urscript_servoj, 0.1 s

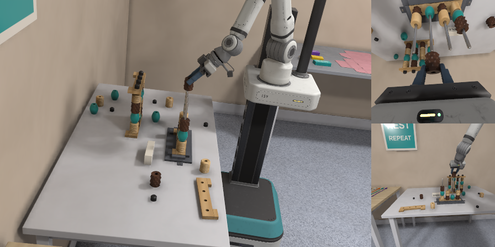R joints 40 19 132 84 -29 -46, 364 -390 305, 6 -67 -74, 100 9 0, 35. Torso joints 602. Base. Camera 1951 -324 916, -89 -3 -46, -10 99 12
servoj([0.6928, 0.3334, 2.3054, 1.4604, -0.4988, -0.8054])
rq_move(174)
set_torso([0.602])
set_base([0.000, 0.000, 0.0000])

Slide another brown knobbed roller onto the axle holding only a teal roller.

servoj([0.6944, 0.3383, 2.3053, 1.4495, -0.4974, -0.7943])
rq_move(255)
